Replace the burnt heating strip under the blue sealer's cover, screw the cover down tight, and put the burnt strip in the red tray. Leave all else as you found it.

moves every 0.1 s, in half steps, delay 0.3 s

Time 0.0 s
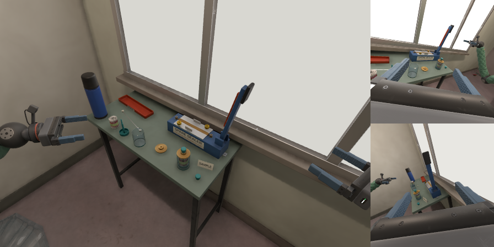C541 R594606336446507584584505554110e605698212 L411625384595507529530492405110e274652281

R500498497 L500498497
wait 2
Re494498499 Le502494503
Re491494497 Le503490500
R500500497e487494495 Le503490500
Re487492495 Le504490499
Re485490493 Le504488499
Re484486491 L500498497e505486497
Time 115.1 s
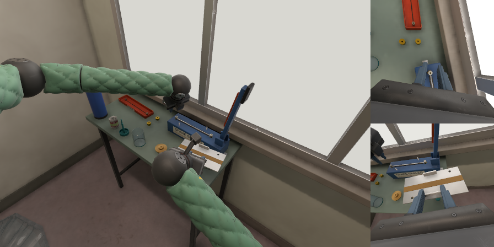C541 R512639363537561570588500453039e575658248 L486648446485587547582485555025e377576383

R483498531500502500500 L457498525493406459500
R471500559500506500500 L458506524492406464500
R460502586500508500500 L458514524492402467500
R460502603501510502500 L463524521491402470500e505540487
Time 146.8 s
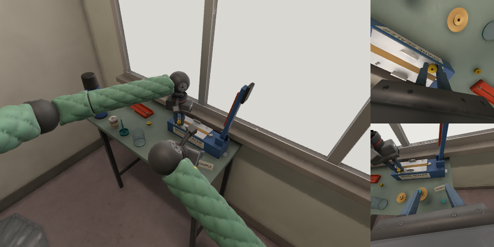C541 R509636369537562569588500453062e572658255 L494658430500600500410500544021e381605374

L499496498500612500500
L499496498500610500500
L499496498500610500500e507476510
L499496498500610500500
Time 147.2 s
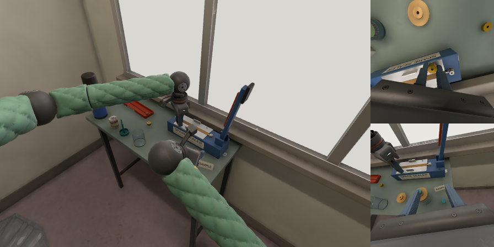C541 R509636369537562569588500453062e572658255 L494658430500600500474500596021e380598377

L499496498500612500500
L499496498500610500500
L499496498500610500500e508478509
L499496498500608500500
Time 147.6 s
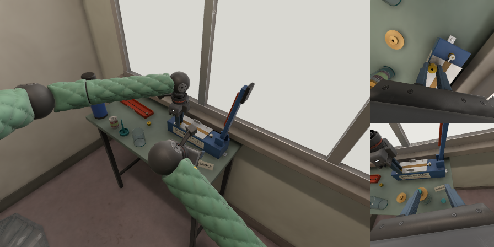C541 R509636369537562569588500453062e572658255 L494658429500600500553500585021e379593378

L499496498500612500500
L499496498500610500500
L499496498500608500500e512482506
L499496498500610500500
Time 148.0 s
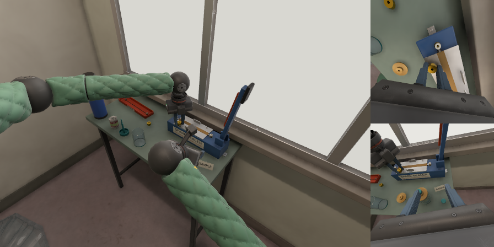C541 R509636369537562569588500453062e572658255 L494658429500600500598500519021e379588380

L499496498500610500500
L499496498500598500500
L499496498500554500500
L499496498500518500500
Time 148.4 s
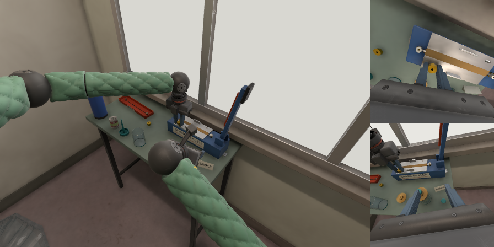C541 R509636369537562569588500453062e572658255 L494658429500600500586500449021e379584381

hold
hold
L499496498500494500512
L499496498500484500500
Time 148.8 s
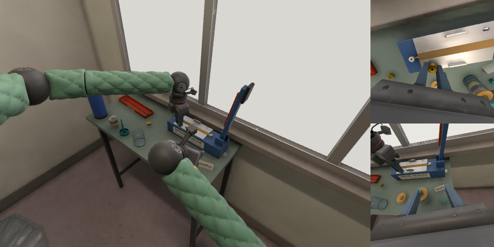C541 R509636369537562569588500453062e572658255 L494658429500600500546500411021e379582382

L499496498500446500500e512508499
L500496497500408500500
L502496499500390500500
L502498499500388500500
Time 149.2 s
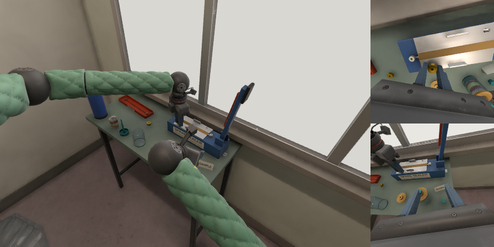C541 R509636369537562569588500453062e572658255 L494658430500600500550500413033e378582382

L500496497500388500500e514522495
L502498496500386500500
L502496499501390502500
L500496497501390502500e515524494
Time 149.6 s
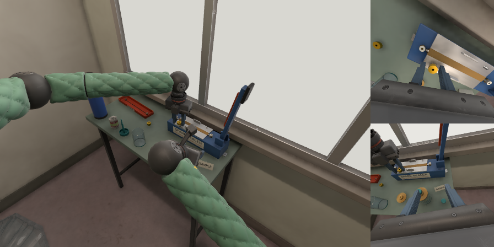C541 R509636369537562569588500453062e572658255 L494658430500600500595500470033e378586381

L500498497500388500500
L500496497500388500500
L500498497500388500500e515524494
L500498497500388500500
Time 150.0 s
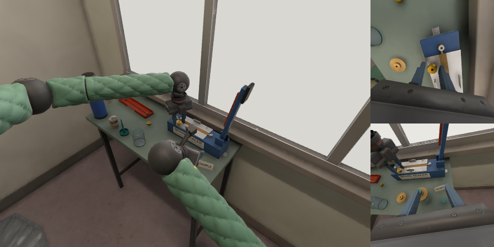C541 R509636369537562569588500453062e572658255 L494658430500600500586500552033e379590379

L502496499500388500500
L500496497500386500500
L499498498501388502500e518526490
L500496497500386500500
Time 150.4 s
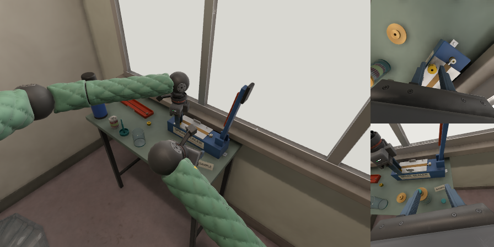C541 R509636369537562569588500453062e572658255 L494658430500600500519500598033e379595378

L500496497500388500500
L500498497500388500500
L502498499500388500500e519530489
L500496497500388500500
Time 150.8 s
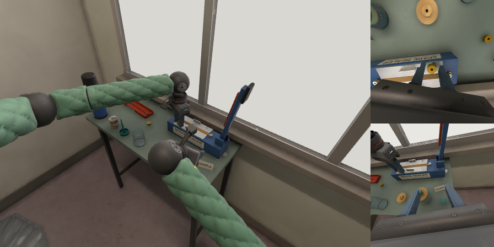C541 R509636369537562569588500453062e572658255 L494658430500600500438500579033e380601375

L500496497500386500500
L500498497500390500500e521532485
L500498497500388500500
L500496497500388500500
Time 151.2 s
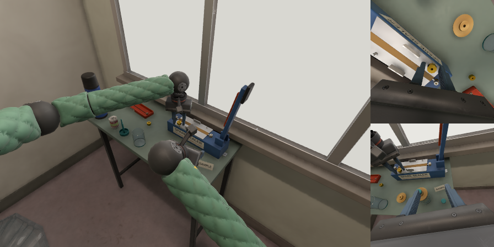C541 R509636369537562569588500453062e572658255 L494658430500600500400500506033e381608372

L500498497500386500500e526536482
L502498499501386502500
L502496499501388502500
L500498497500394500500e530536479
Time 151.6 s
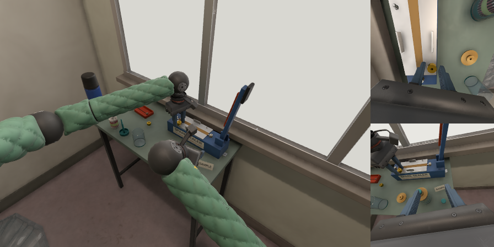C541 R509636369537562569588500453062e572658255 L494658429501600500421500438033e384615368

L499496498500436500500
L500498497500476500500
hold
hold
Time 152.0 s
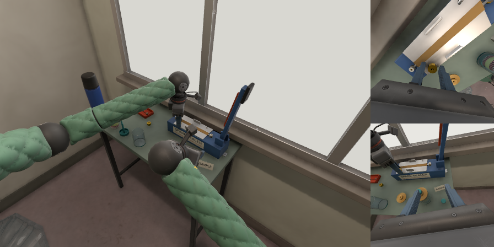C541 R509636369537562569588500453062e572658255 L494658430501600500503500400033e388623364

L500496497500508500467
L500496497500522500500
L499496498501556502500
L499496498500590500500e493464522
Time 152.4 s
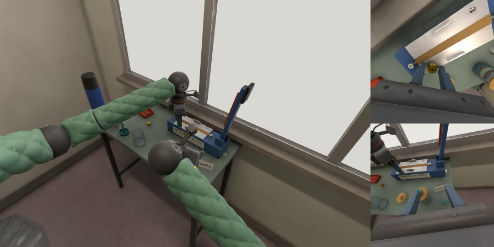C541 R509636369537562569588500453062e572658255 L494658430501600500513500401033e388624363

L499496498500606500500
L499496498500608500500
L499496498500610500500e494462523
L500496497500608500500
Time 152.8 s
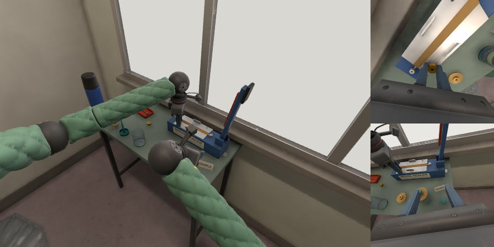C541 R509636369537562569588500453062e572658255 L494658430500600500474500403021e386620366

L499496498500610500500
L499496498502610499500
L499496498502610499500e500466517
L499496498501610502500
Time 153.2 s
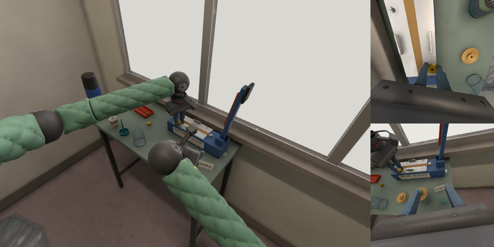C541 R509636369537562569588500453062e572658255 L494658430500600499412500452021e383612370

L499496498501608502500
L499496498500610500500
L499496498500608500500e505470514
L499496498500608500500
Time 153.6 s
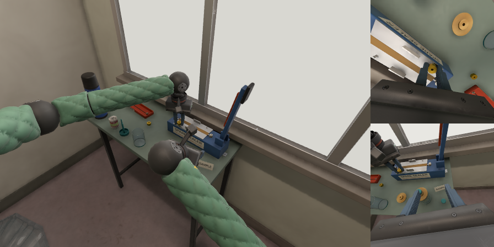C541 R509636369537562569588500453062e572658255 L494658430501600500402501521020e381605373

L499496498501606502500
L499496498501606502500
L499496498500608500500e508474511
L499496498500608500500
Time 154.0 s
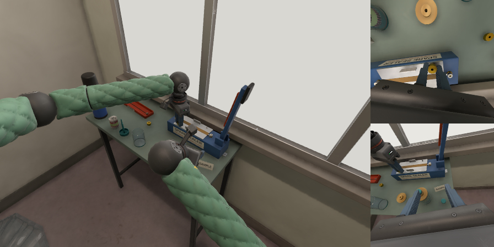C541 R509636369537562569588500453062e572658255 L494658429500600500458500591020e380599376

L499496498500610500500
L499496498503608500500
L499496498502610499500e508480509
L499496498500606500500
